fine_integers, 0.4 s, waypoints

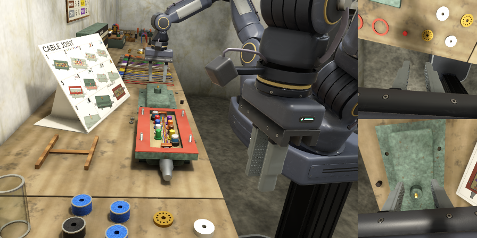R 381 -426 120, 0 1 -100, 99 -14 0, 46. L 392 433 217, 1 0 -100, 0 -100 0, 26. Base. Camera 601 729 427, -25 -89 -38, -97 24 9
38143,-42614,11953,-23723,-20513,-37,4622,39204,43280,21693,31405,10,87,2559,0,0,0

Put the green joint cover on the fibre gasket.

36783,-47267,10133,-23680,-20663,-37,4622,39201,43253,21696,31410,10,89,2559,-2,13,-1
